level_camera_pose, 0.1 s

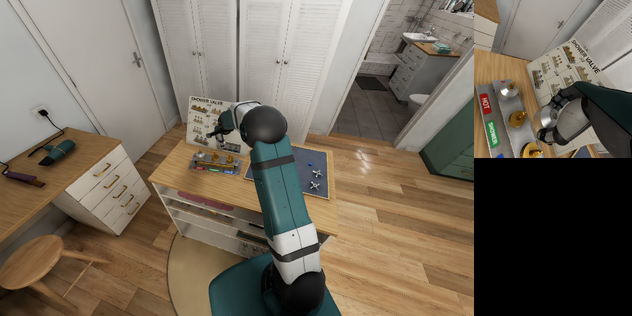R -89 610 724, 0 100 1, -31 -1 95, 44, tips 15 16 124, 24 74 125, 6 75 125. Base. Head -16 46. Camera 775, 0 71 71, 100 0 0
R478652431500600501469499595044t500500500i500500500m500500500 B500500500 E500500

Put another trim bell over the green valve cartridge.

R469654430499600501465499594029t500511499i500495500m500495498
